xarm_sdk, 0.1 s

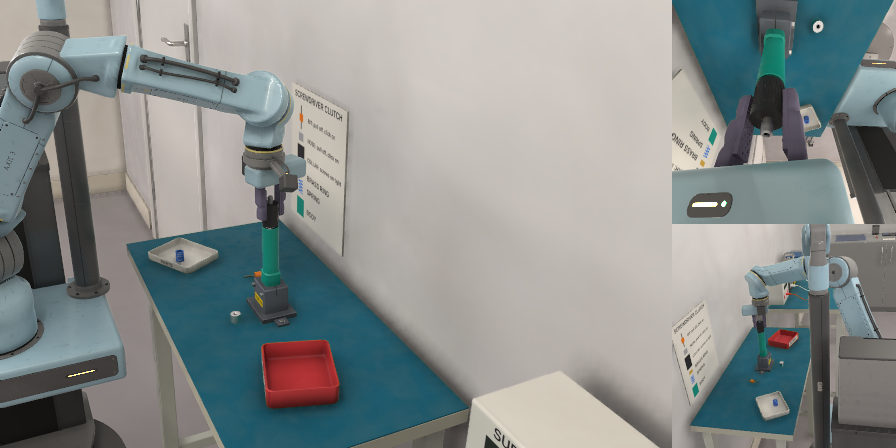R 305 453 200, 0 -1 -100, 29 -96 1, 27. Base. Camera 1323 72 669, -81 42 -41, 44 90 3
arm.set_servo_cartesian([304.8, 453.4, 200.2, 179.7, 0.3, 16.6])
arm.set_gripper_position(314)
base.move(0.0, 0.0, 0.0)

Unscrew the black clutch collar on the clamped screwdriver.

arm.set_servo_cartesian([308.4, 454.1, 204.1, 180.0, 0.6, 32.6])
arm.set_gripper_position(18)
base.move(-0.2, 0.0, 0.0)
